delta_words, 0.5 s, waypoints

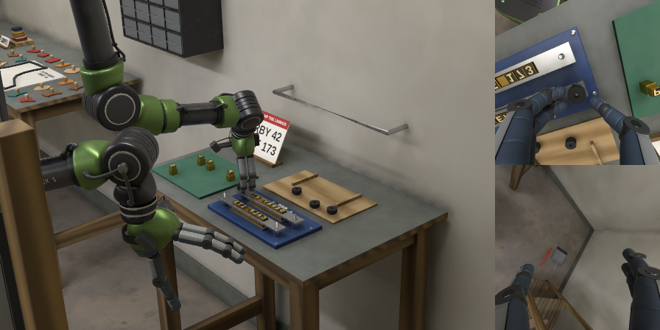R -99 659 1032, 67 74 -8, 74 -67 -9, 126, tips 0 -75 146, 12 74 147, -12 74 147. L -43 840 1764, 1 100 -1, -19 1 98, 32, tips 0 26 146, 12 -26 147, -12 -22 146. Base. Camera 888, -2 41 91, 100 4 0

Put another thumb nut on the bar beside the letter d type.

R right 0i500500500m500500500 L right 3 up 25 near 5 ccw 9 open 1t500501500i500500500m500498500 B500500500
